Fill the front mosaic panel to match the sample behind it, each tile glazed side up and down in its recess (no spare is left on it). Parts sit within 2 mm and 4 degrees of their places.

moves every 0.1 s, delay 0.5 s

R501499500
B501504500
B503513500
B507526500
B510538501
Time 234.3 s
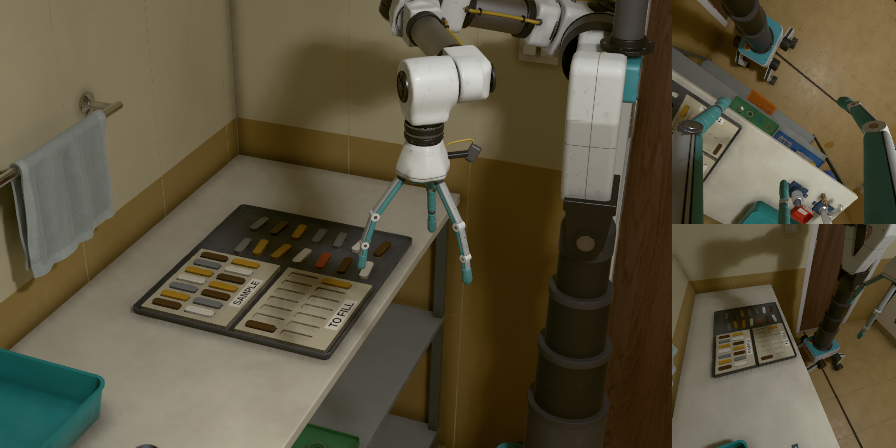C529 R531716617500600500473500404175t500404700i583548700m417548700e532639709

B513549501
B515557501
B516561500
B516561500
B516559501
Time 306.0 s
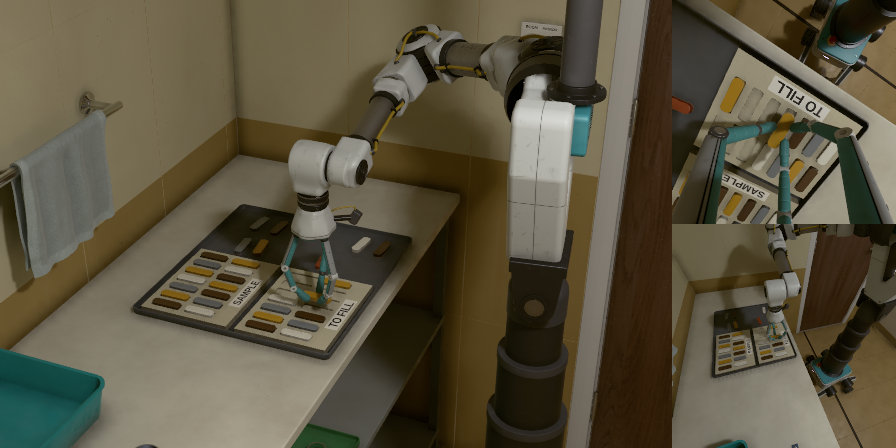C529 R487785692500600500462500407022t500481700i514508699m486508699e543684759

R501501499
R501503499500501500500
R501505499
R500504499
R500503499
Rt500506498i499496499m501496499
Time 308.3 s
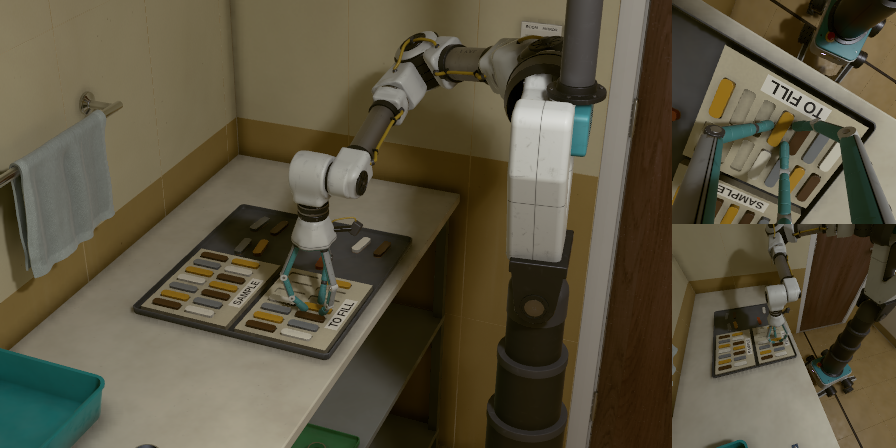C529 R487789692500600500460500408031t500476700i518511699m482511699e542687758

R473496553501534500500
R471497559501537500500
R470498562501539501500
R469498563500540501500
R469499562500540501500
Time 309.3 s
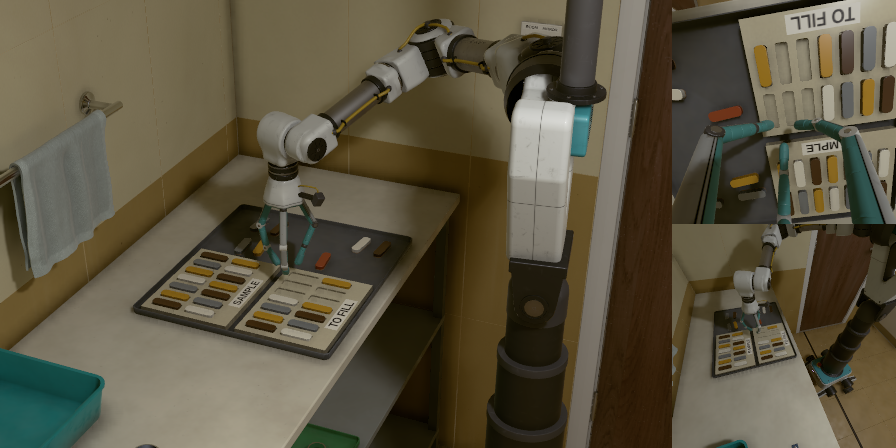C529 R470783725500600500409500458036t500476700i521512700m479512700e549682763

R487502526501517501500
R492505517501511500500
R496507509501507500500
R498507504
R499506500
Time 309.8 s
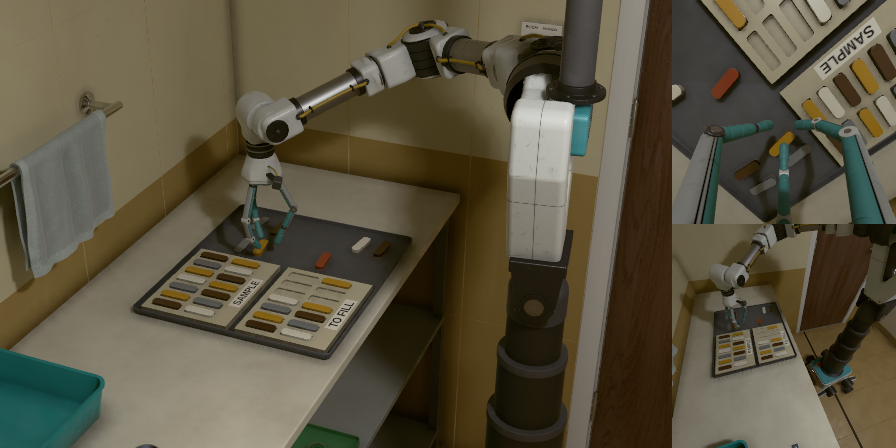C529 R457783749500600499400500509036t500476700i521512700m479512700e545682760

R500504499
hold
hold
hold
R501504499
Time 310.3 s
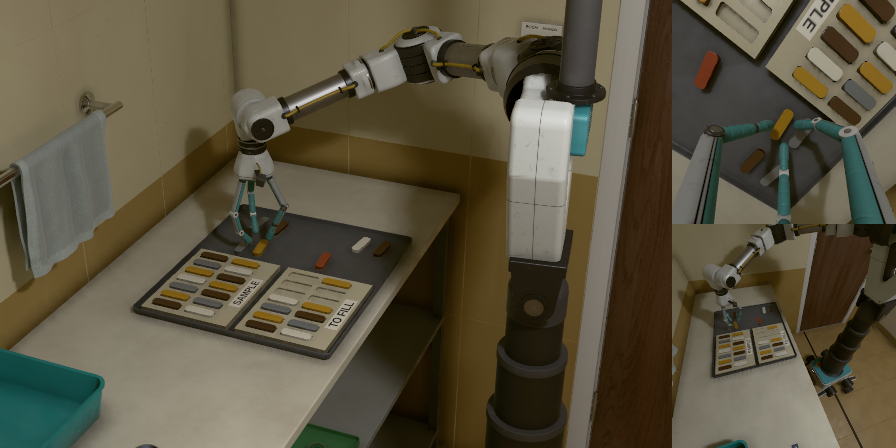C529 R453786757500600500404500526036t500476700i521512700m479512700e541684758

R501510498t500501500i499499500m501499500
R501514498t500505499i494496498m506496498
R501513499t500502500i499499500m501499500
R501507499500500501500
hold
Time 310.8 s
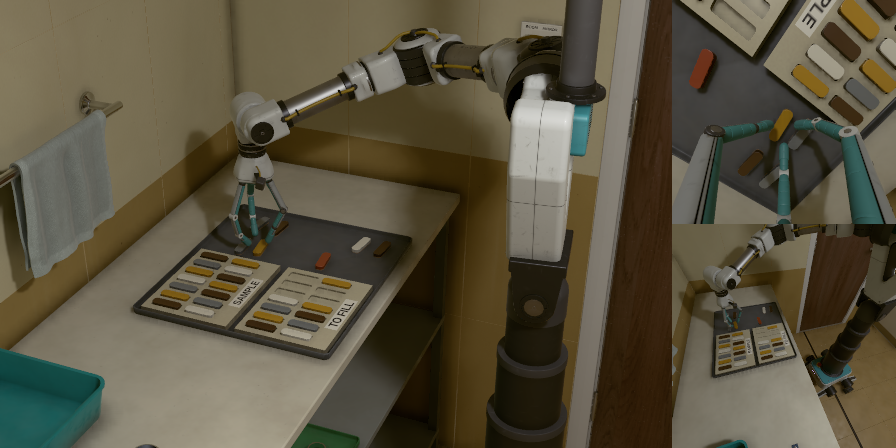C529 R453787757500600500404500527036t500476700i521512700m479512700e541685758

R501500498
Rt500503500i498499500m502499500
Rt500502499i497499499m503499499
Rt500507498i492495497m508496497
Rt500508498i491495497m509495497
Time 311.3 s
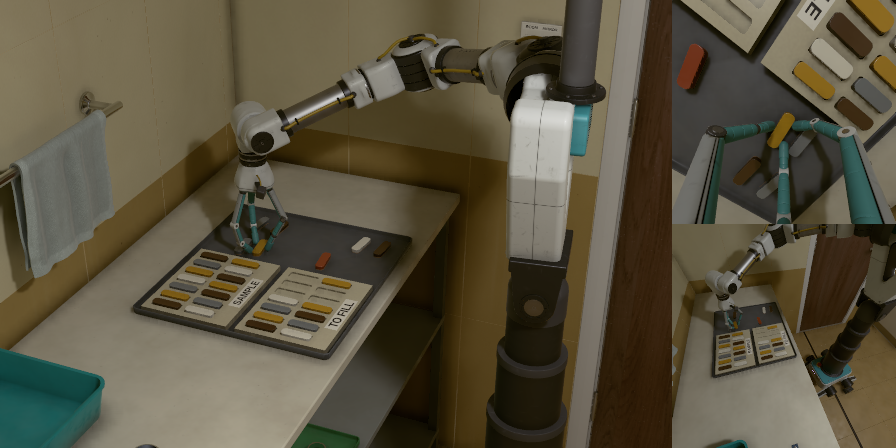C529 R453793757500600500404500526030t500478699i518510699m482510699e540687756

hold
Ri496497499m503497499
Ri496496499m504496499
hold
hold
R501492499
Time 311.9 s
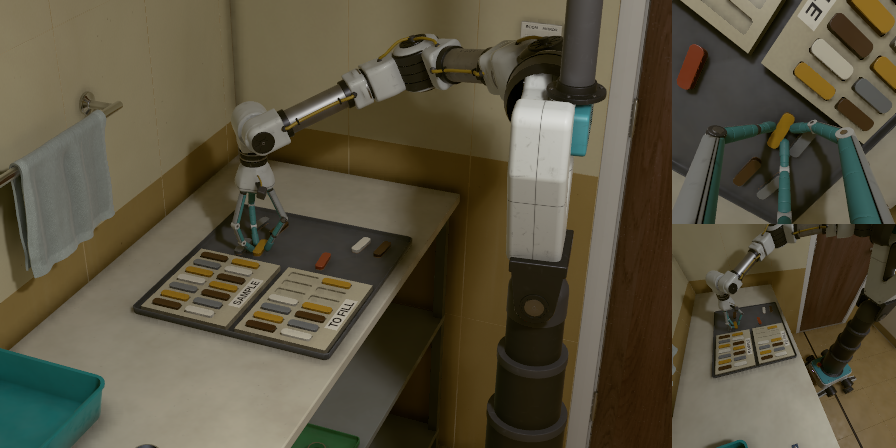C529 R453793757500600500404500526021t500480699i513509698m488508698e540687756

R501485498500499500500e501491503
R503478494500496500500
R506476487500490500500
R510480476500482500500
R513485465500473500500
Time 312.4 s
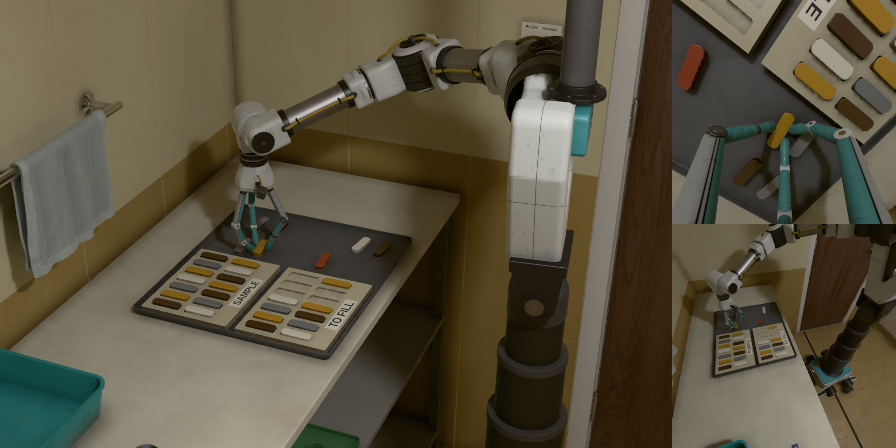C529 R453793757500600500404500526019t500480699i511508698m489508698e540687756

R517491456500466499500
R519494449500460499500
R520496446500457500500e504496503
R521498444500455500500
R521499445500456500500
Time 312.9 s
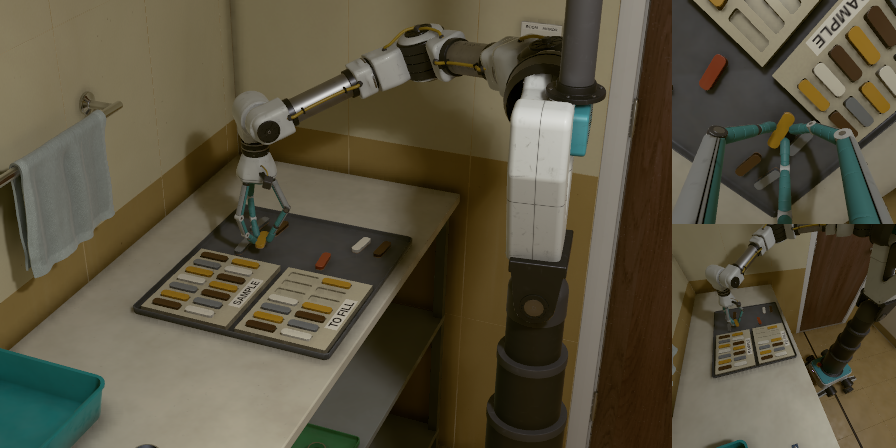C529 R455785752499600500401499512019t500480699i511508698m489508698e543683759

R520499446500457500500
R518499451500461499500
R516499457500466499500
R514501464499473499500e493500496
R511503472499478500500e495500497
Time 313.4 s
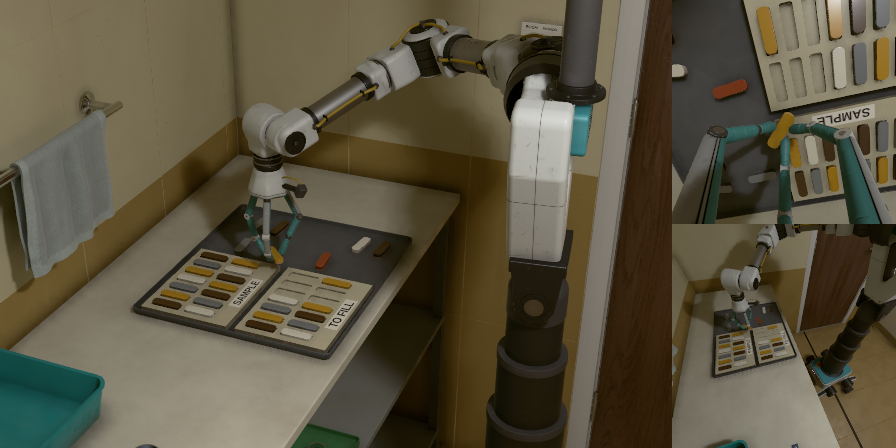C529 R464783730500600500413500451019t500480699i511508698m489508698e546681761

R507504481499485500500
R505506488500491500500
R503508493500496500500
R501508496
hold
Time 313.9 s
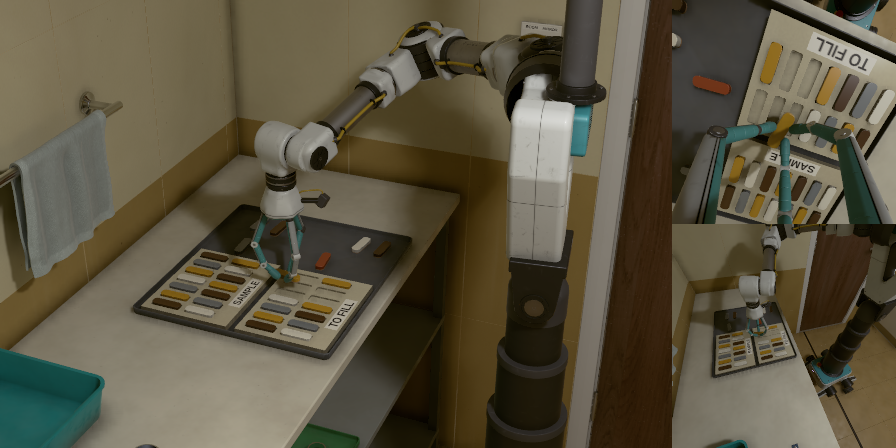C529 R471784710500600500450500413019t500480699i511508698m489508698e543682760

R501502499
hold
R501499499
hold
hold
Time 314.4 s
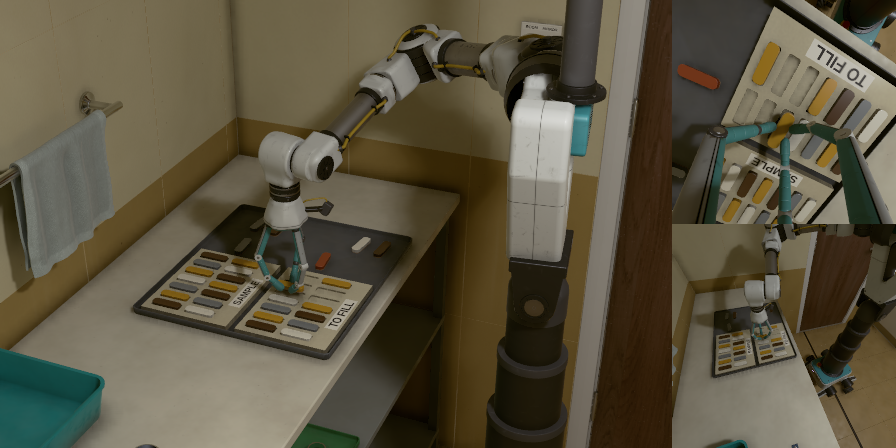C529 R472787706500600500460500408019t500480699i511508698m489508698e542683758

R501501499
R502503500
R502504500
R501504500
hold
Rt500505499i498497499m502497499
Rt500502500i499499500m501499500
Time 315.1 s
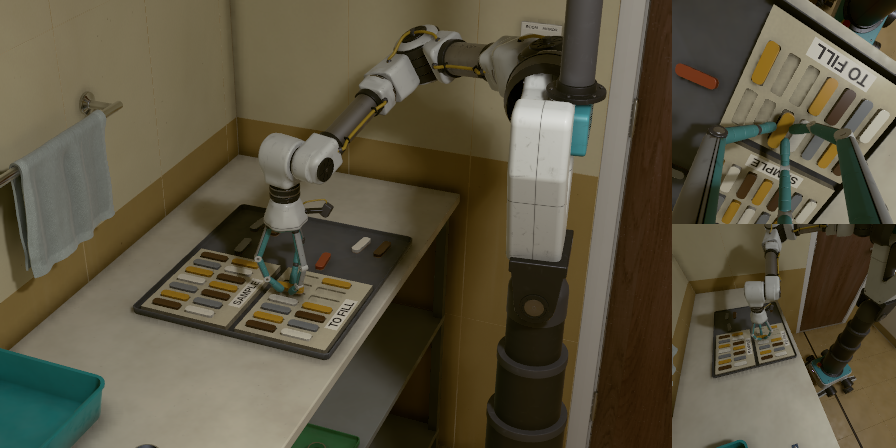C529 R472788706500600500460500408019t500480699i511508698m489508698e542684758

Rt500499500i501500500m499500500
Rt500499500i501501500m499501500
Rt500498500i502501500m498501500
Rt500498500i503501500m498501500
Rm498501500
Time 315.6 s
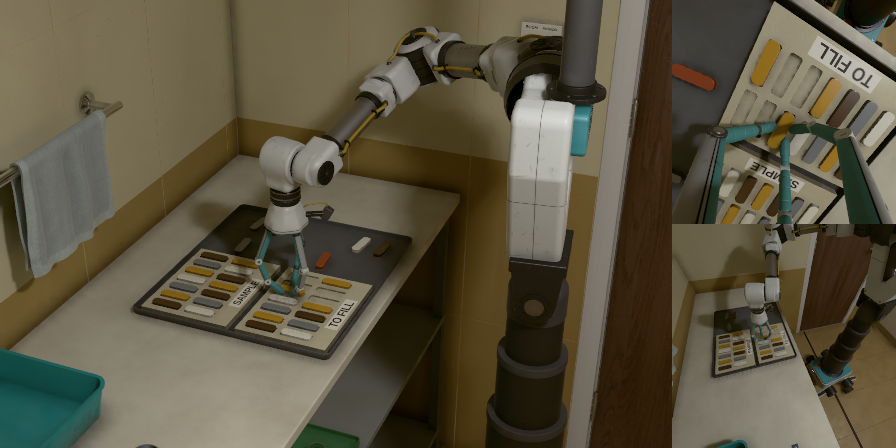C529 R473789707500600500460500408020t500480699i511508698m489508698e542685758

Ri504502500m496501500
Ri504501501m495501501
Ri504501501
Rm497501501
hold
Ri501500500
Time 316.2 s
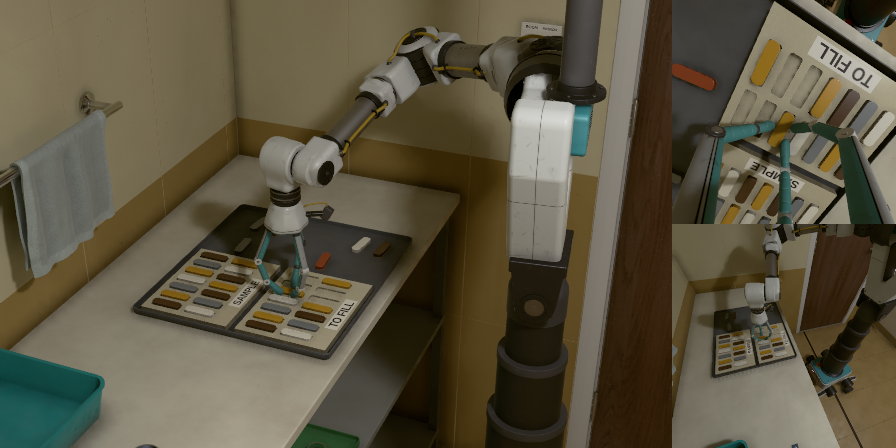C529 R473789707500600500460500408026t500477700i515510698m486510698e542685758

hold
R501498499m499500500
R501494499
R501488499500499500500t500498500i503502500m497501500
R505485503500496500500
R511485508500492500500t500498500
R520489516500485500500
R528491524500477500500
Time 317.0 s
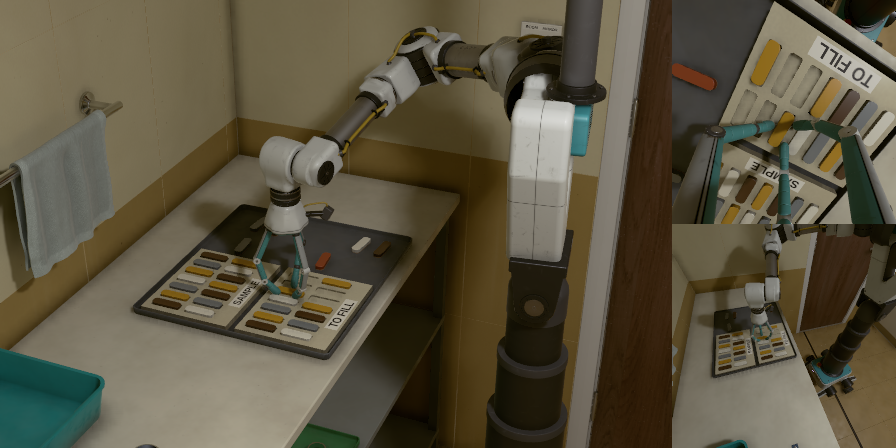C529 R473789707500600500460500408033t500477700i519511699m481511699e542685758

R536494532500470500500
R542496537500465500500e546485521
R547498541501462500500
R549498543500459500500
R550498544500458500500
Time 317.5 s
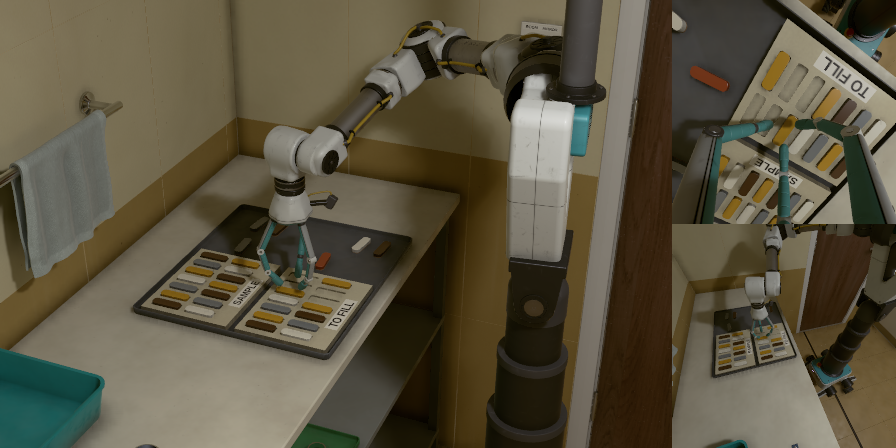C529 R476784710500600500469500405039t500474700i522513699m478513699e546682761

R550499543500458499500
R547499541501460500500
R544499539501463500500
R539499534501467500500
R534499530500471500500
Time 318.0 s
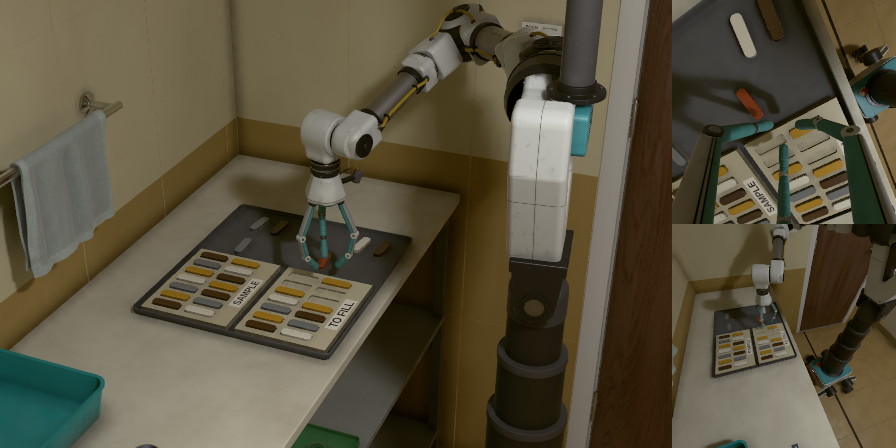C529 R494783727499600500521500402039t500474700i522513699m478513699e567676770

R528501524500476499500
R522503518500482499500
R514505511501488500500
R509506507501493500500
R504507503
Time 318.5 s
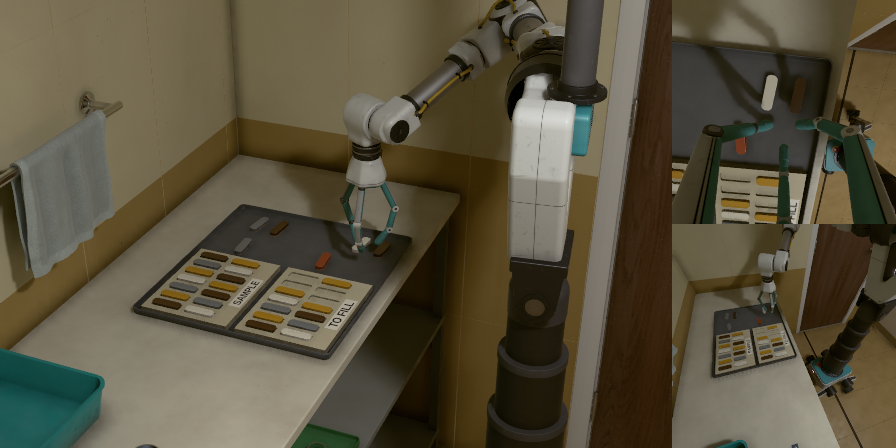C529 R514783745499600500572500430039t500474700i522513699m478513699e592672774

R502507500
R501505499500499500500
hold
hold
hold
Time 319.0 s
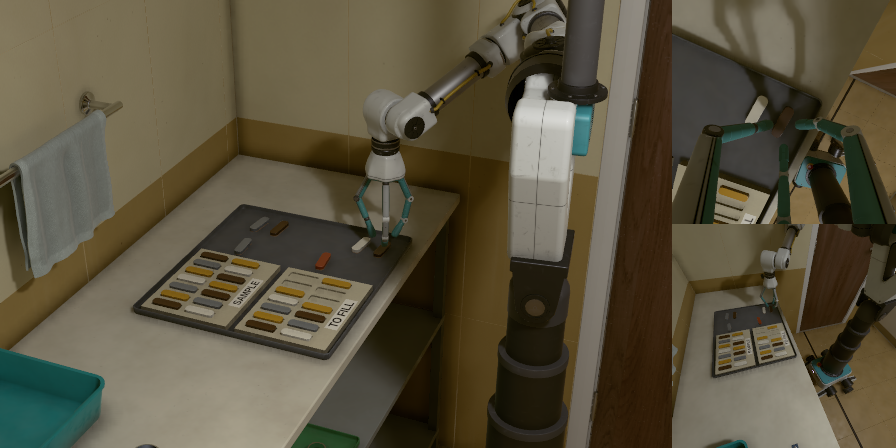C529 R522785753500600500587500451039t500474700i522513699m478513699e602670773

R501505498
R501511498500499500500t500503500i498499500m502499500
R501514498t500503499m503499499
R501512499t500507498i492495498m508495498
R501508499t500501500i498499500m502499500
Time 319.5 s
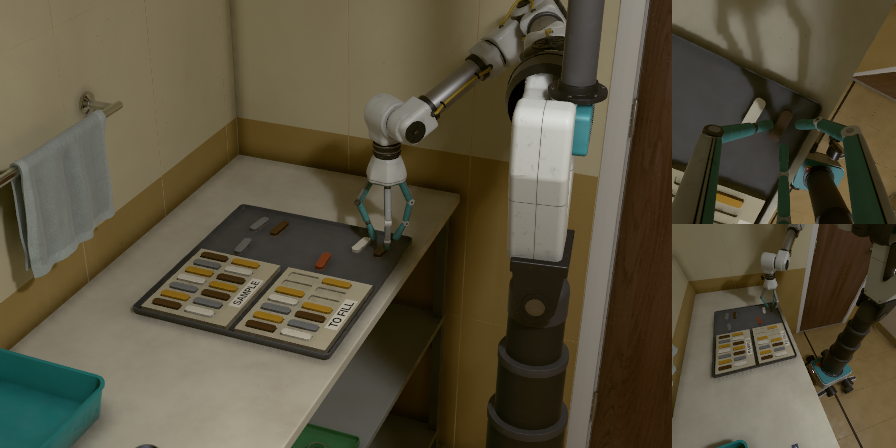C529 R523787754500600500588500453039t500474700i522513699m478513699e602671773

Rt500503500i497498499m503498500
Rt500505499i496497499m505498499
Rt500507498i494496498m507496498
Rt500506499i494496499
Rt500506499m503496499
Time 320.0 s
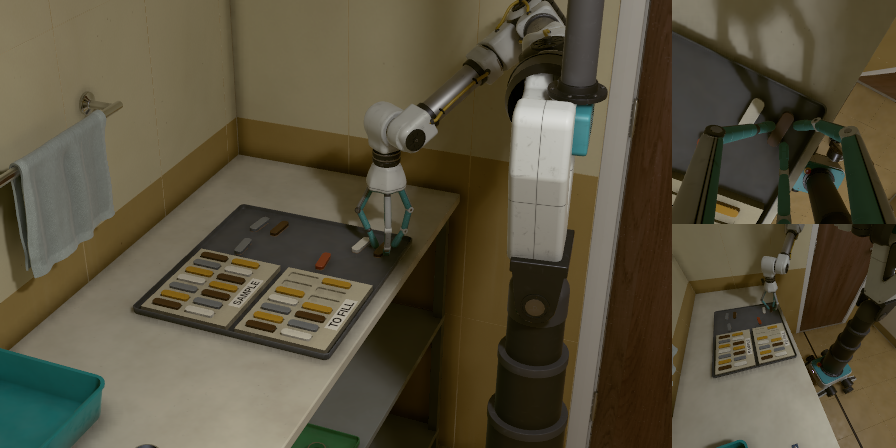C529 R523792754500600500589500454028t500479698i518510698m483510698e600672773

hold
Rt500507499m503496499
Ri497496499
hold
Ri496497499m504496499
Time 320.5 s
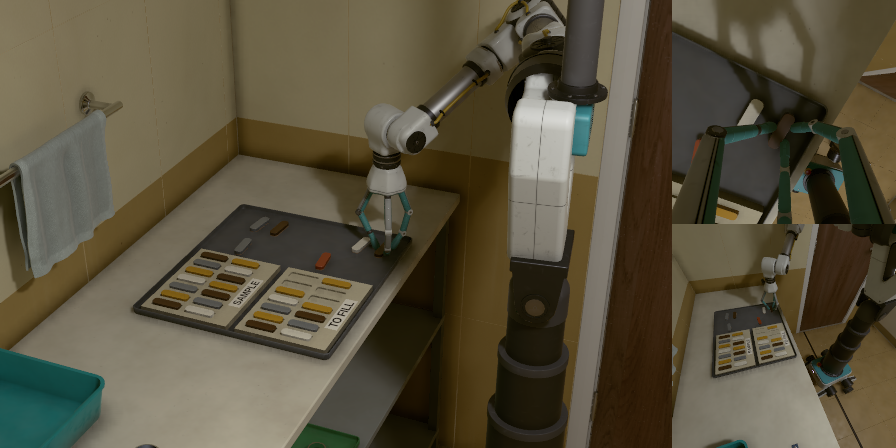C529 R523793754500600500589500454023t500481698i514509698m486509698e599672773

R501498499
R501492499
R500485498
R497479494500504500500
R494478488500508500500i497495498
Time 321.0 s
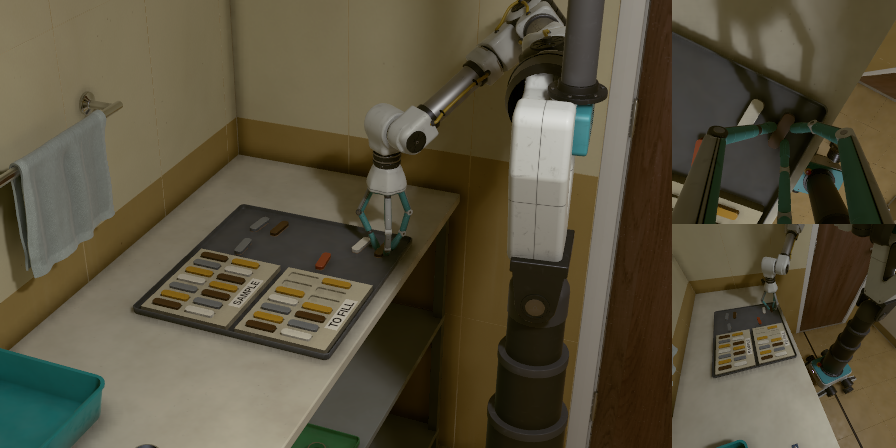C529 R523793754500600500589500454022t500481699i514509698m486509698e599672773

R488481479500516500500
R482485469500523500500
R476490461500530500500e468501502
R473494454500535500500e460503501
R470496450501539500500e453506499
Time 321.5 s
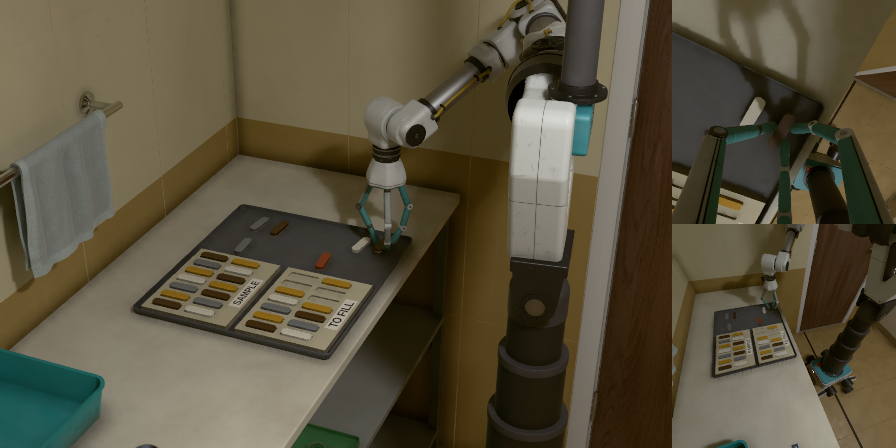C529 R523788753500600500588500452022t500481699i513510698m486509698e601671773

R469498446500541500500
R468499445500542500500
R468499447499542500500
R470499449500541500500
R472499452500538500500
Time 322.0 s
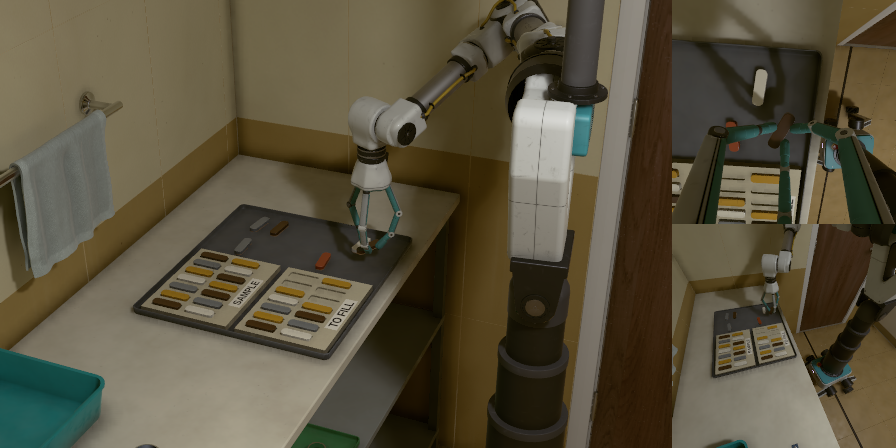C529 R515783740500600500566500425022t500481699i513509698m487509698e591672774

R476499457500534500500
R478499463499529501500
R482500470499524501500e474508488
R487503476500519501500
R491505484500513500500
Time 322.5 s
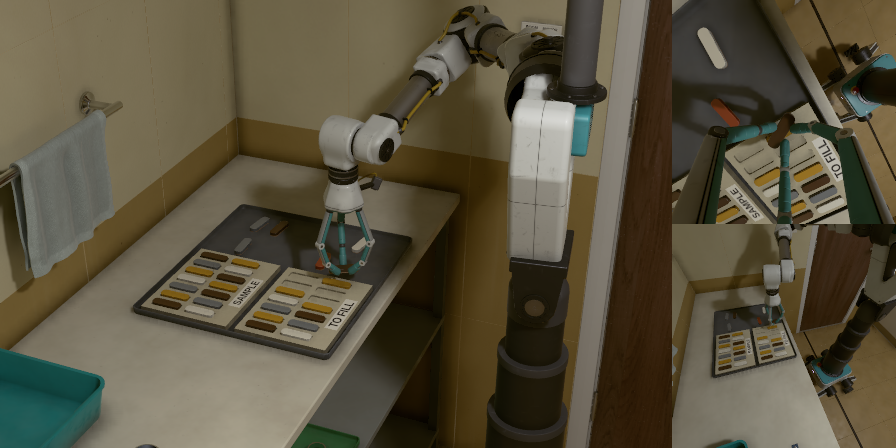C529 R499783715500600500503500400021t500481699i513509698m487509698e567677770

R495507490500507500500
R498508495
R500507497
R501505499
hold
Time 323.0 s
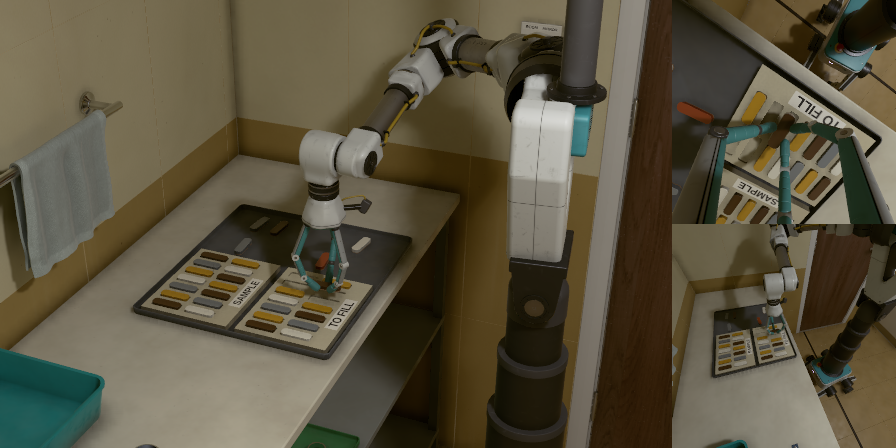C529 R491784701500600500464500407021t500481699i513509698m487509698e552682764

hold
hold
hold
R501501499
R501503500
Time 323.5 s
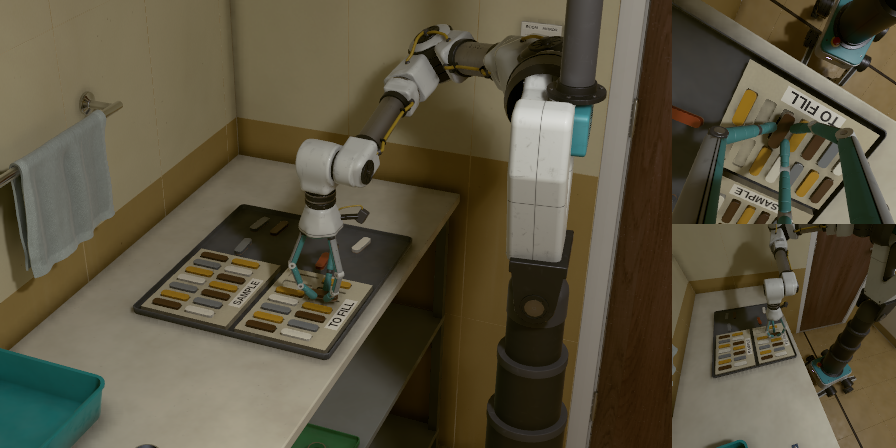C529 R490787699500600500461500408021t500481699i513509698m487509698e549685762

R501504500
R500504499
hold
Rt500506498i497497499
Rt500503499i499498500m501498499
R501499499t500499500i504500501m497500501
Rt500496500i507502501m494502501
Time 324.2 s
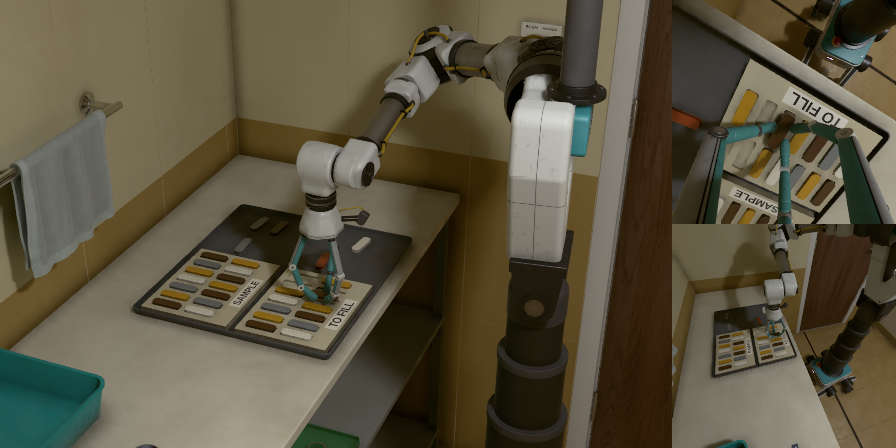C529 R490789700500600500461500408021t500481699i513509698m487509698e550686762

Rt500496500i507502501m493502501
Rt500497500i505502501
Rm498501500
hold
Ri499500500
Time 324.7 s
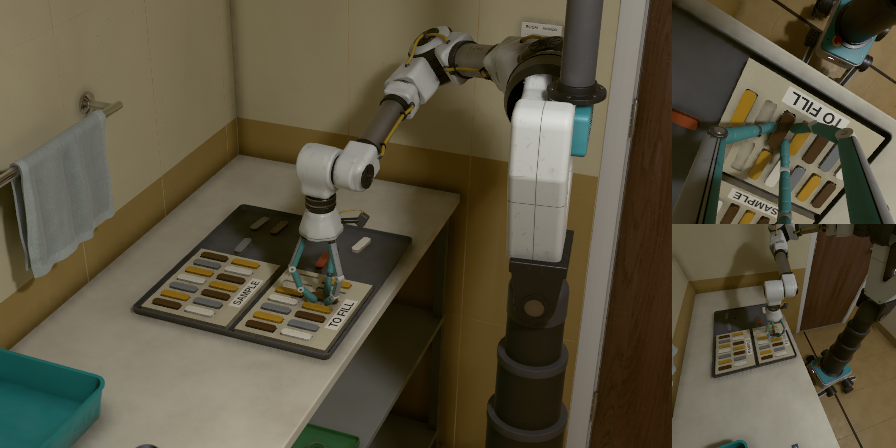C529 R490789700500600500461500408023t500480699i514510698m486510698e549686762

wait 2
R501493499t500498500i502501500m498501500
R500488500
R497485504500496500500
R492486510500491500500
R485488520500483500500
R477491530501476500500
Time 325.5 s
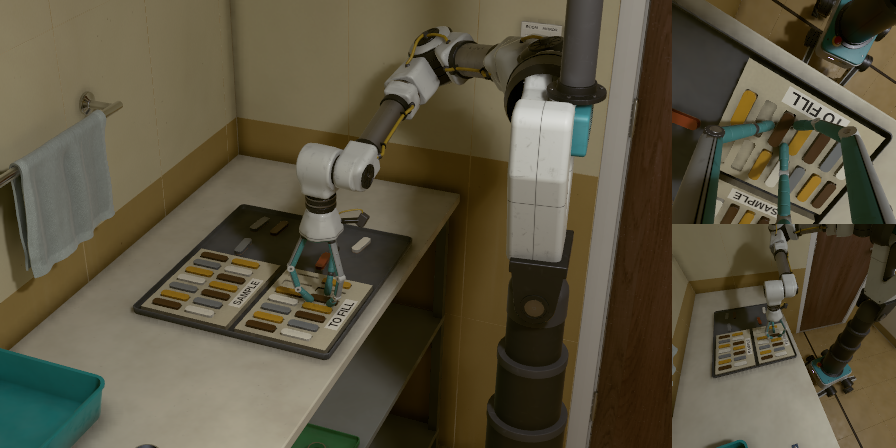C529 R490789700500600500461500408034t500476699i520512700m480512699e549686762

R470494540501468500500
R466496547500462500500e496484501
R462497552500458500500
R459497555500455501500
R459498555501454501500
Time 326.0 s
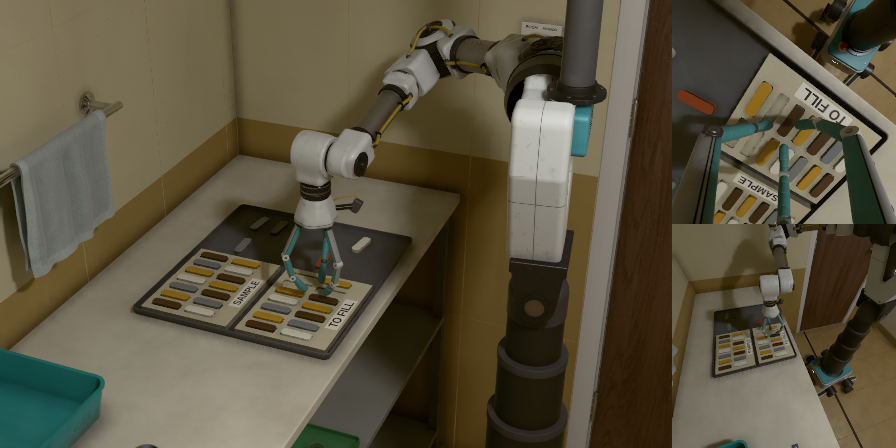C529 R486784704500600500473500404039t500474699i522513700m478513699e550683763

R459498555501455501500
R461499552501457500500
R464498549501459500500
R468498543501463501500
R472498538501468501500e481502487
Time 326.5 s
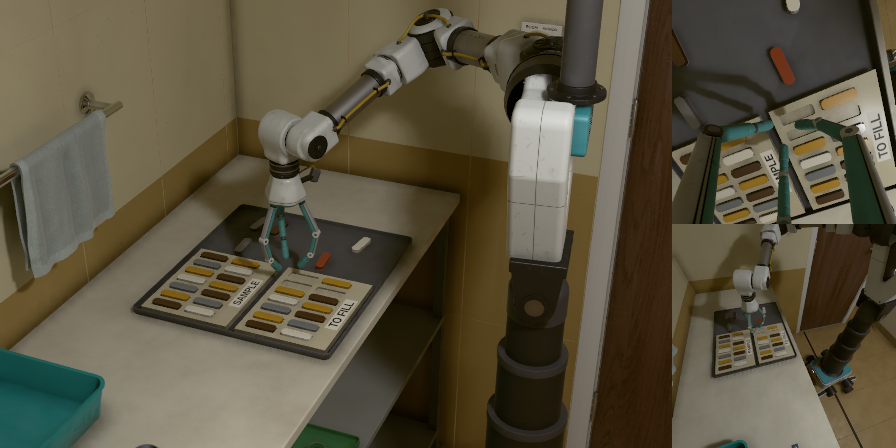C529 R470783727500600499533499405039t500474699i522513700m478513699e548677763

R478500530501474501500e481503487
R483502524501480501500
R489504515501487501500
R494506509501492500500
R498507503500496500500
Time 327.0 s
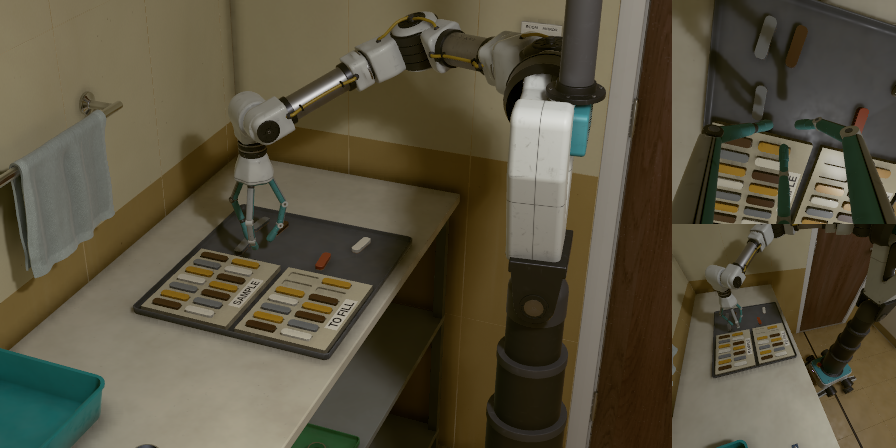C529 R454783747501600500579499438039t500474699i522513700m478513699e540677758

R500508500
hold
hold
hold
hold
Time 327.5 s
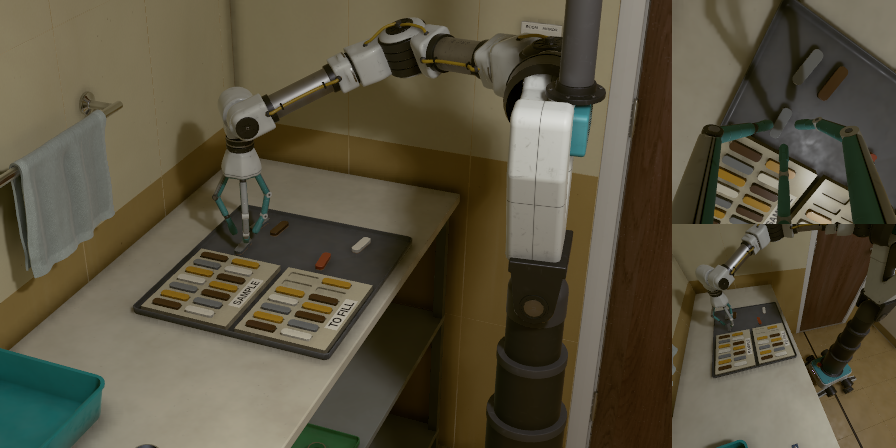C529 R447785758500600500593500464039t500474699i522513700m478513699e533678754

hold
R501505499
R501511499501500500500t500502500i498498500m502499500
R501514499i497498499m503499499
R501512499t500506499i491495498m508495498
R502507499t500499500i499500500m500500501
Rt500503499i496498499m504498499
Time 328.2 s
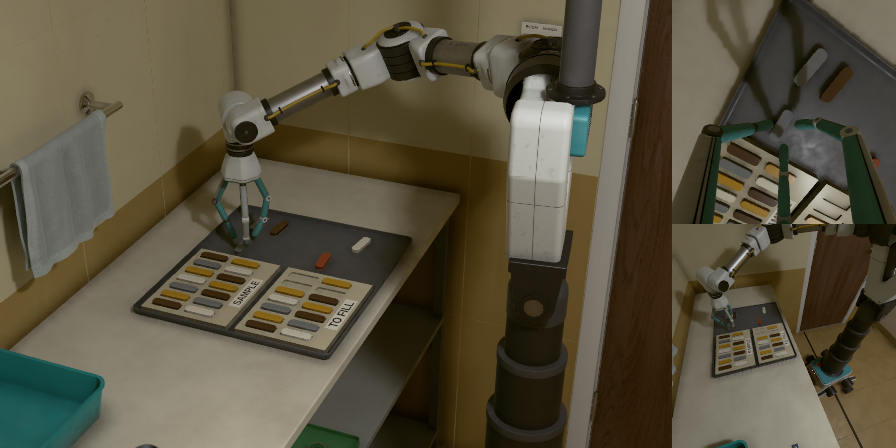C529 R446787758500600500593500464039t500474699i522513700m478513699e533680753

Rt500500501i503502501m498501501
R501499498i499499501m501500501
Rt500503501i498499501m502499501
Rt500504500
Rt500504499i495497499m504497499
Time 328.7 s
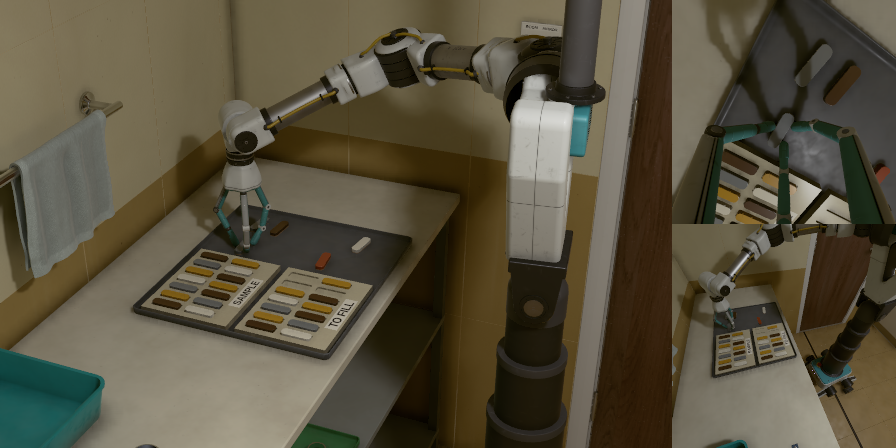C529 R447793758500600500593500464027t500478699i516509698m483510698e532683752

Rt500507498i491495497m509495497
R501500499
Rt500508498i491494497m507495498
Rt500507498i496494498m504495498
Rm503494499
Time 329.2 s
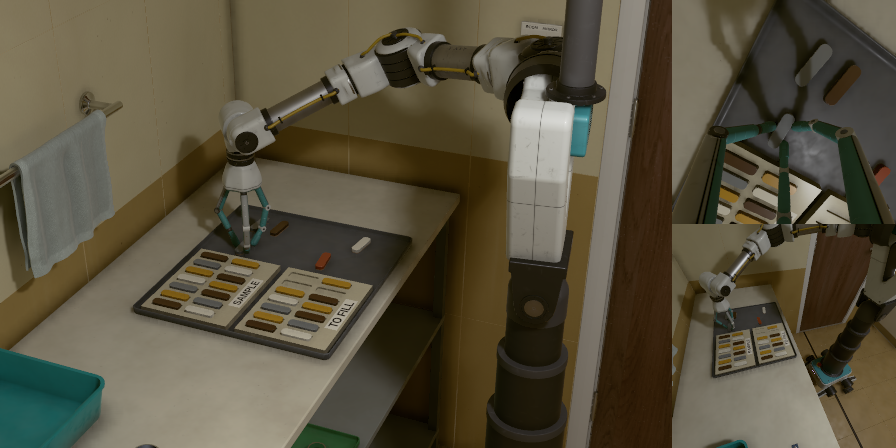C529 R447792758500600500593500464027t500480700i517510700m483510700e532683752

Ri497494499
Ri495495498m505495498
hold
R501498499
R501492499
R501485498500501500500
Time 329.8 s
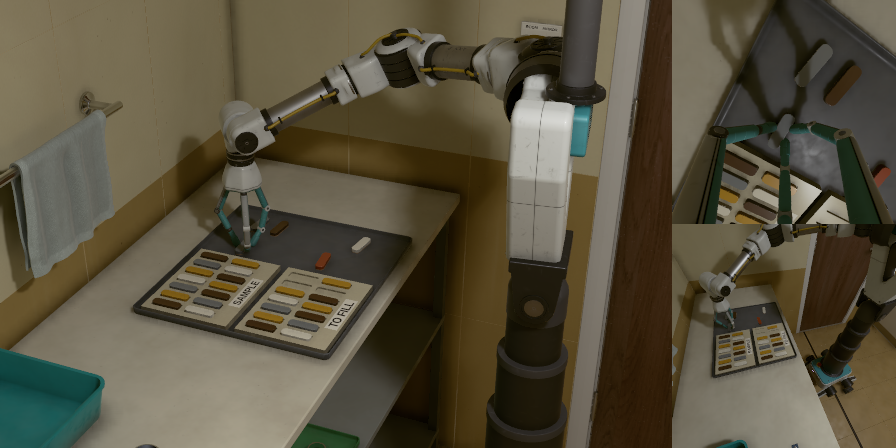C529 R447793758500600500593500464020t500481699i512509698m488509698e532683752

R503478495500504500500
R507476490500509500500
R512480483500517500500e511487510
R516485475500525500500e514488511
R521490468500532500500e514491511
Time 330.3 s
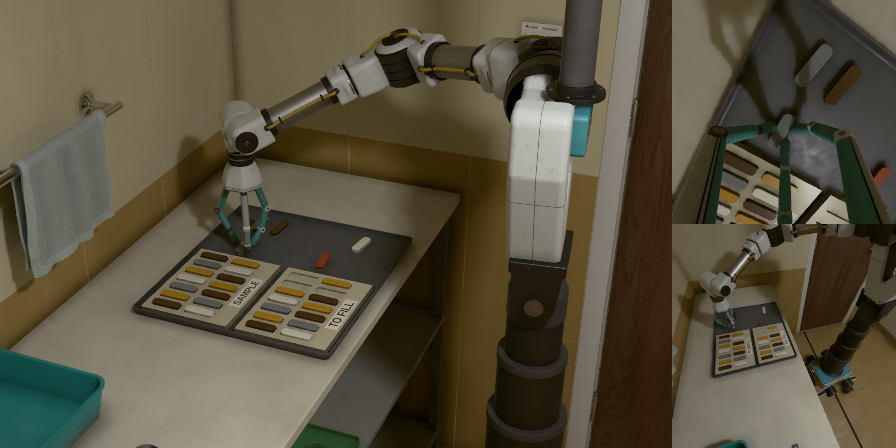C529 R447792758500600500593500464020t500481699i512509698m488509698e532683752

R525494463500538500500e516496511
R527496459499542500500e515499510
R528498457499545500500e515500509
R529499456499545500500
R529499456500545500500
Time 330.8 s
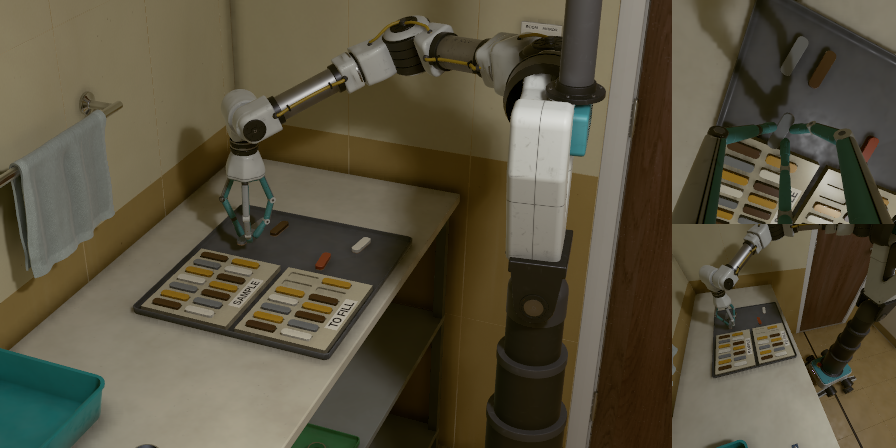C529 R450784753500600501585501448020t500481699i512509698m488509698e536677756

R527499458500543500500
R525499461500541500500
R522499465499536500500
R520499469499532499500e505504502
R516500475499526500500e502501501
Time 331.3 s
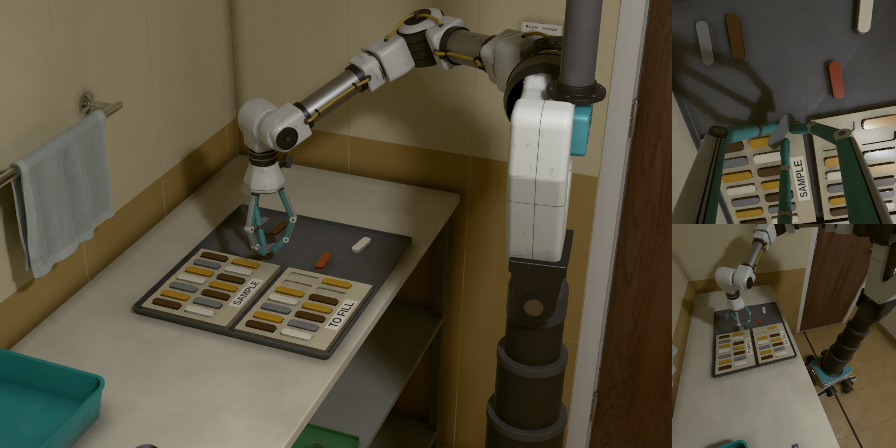C529 R461783736499600500539501408020t500481699i512509698m488509698e544676761

R513503481500520500500e501503500
R509505487500513500500
R506507491500508499500
R503508495
R501508497
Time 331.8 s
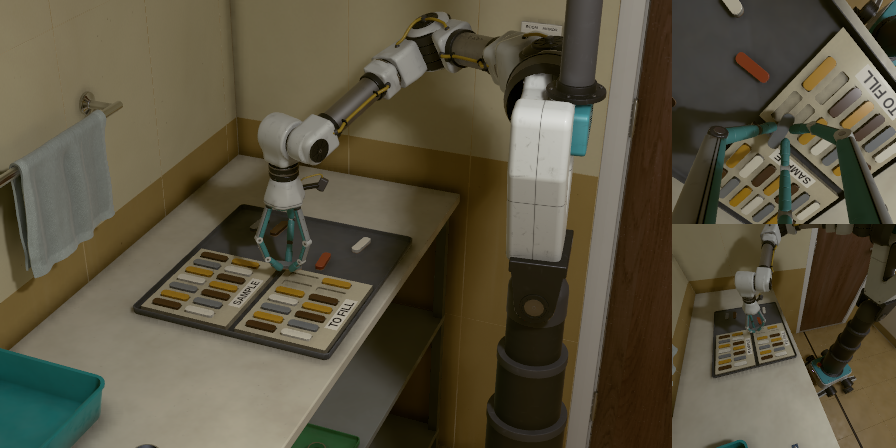C529 R472783720499600500481500402020t500481699i512509698m488509698e547678762

hold
R501502499
R501499499500500501500
R501499499
hold
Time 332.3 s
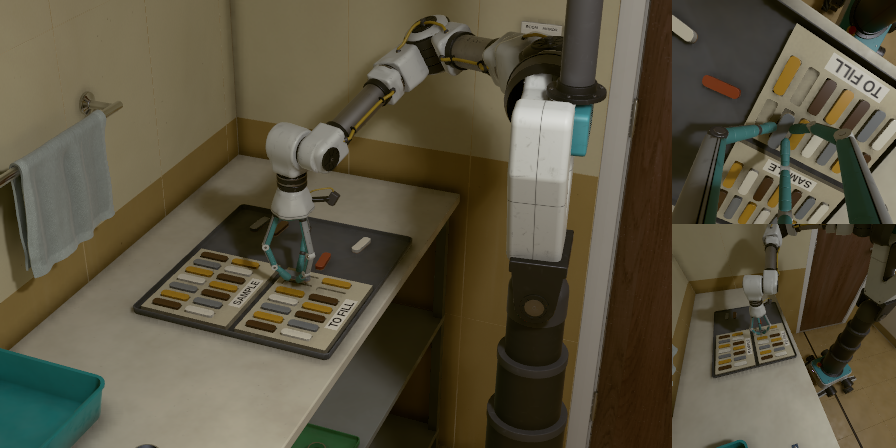C529 R476786714500600500461501408020t500481699i512509698m488509698e547680762

hold
R501501499
R501503499
R501504499
R501504499
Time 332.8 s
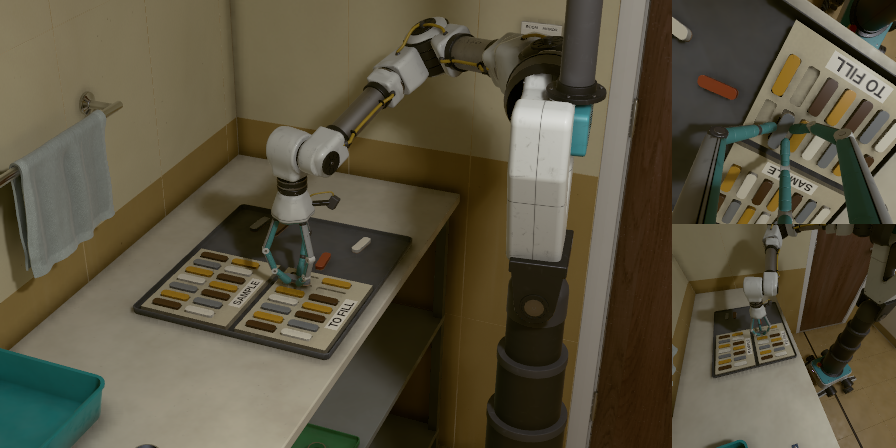C529 R476787714500600500461500408020t500481699i512509698m488509698e547681762

hold
Rt500505499i496496499m503496499
Rt500502500i499499500m501499500
Rt500499500i501500500m499500500
Rt500499500i501501500m499501500
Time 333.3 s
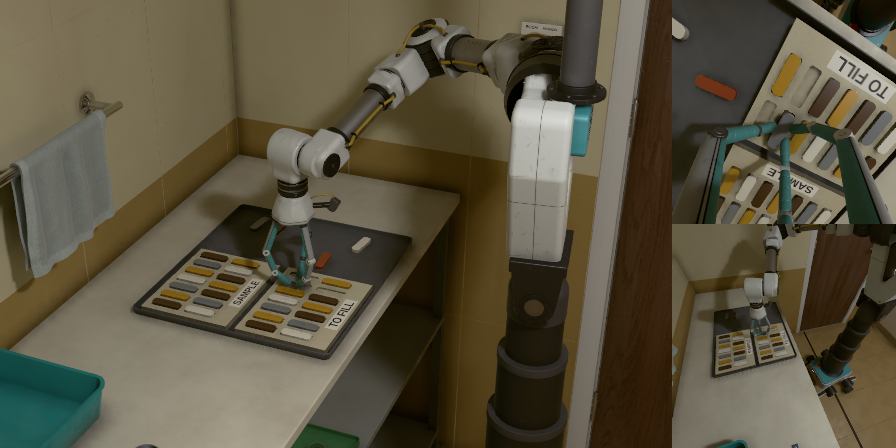C529 R476789714500600500461500408020t500481699i512509698m488509698e547682762

Rt500498500i502501500m498501500
Rt500498500i503501500m498501500
Rt500497500i503501500m497501500
Rt500499500i504502500m496501500
Ri504501501m495501501
Ri504501501
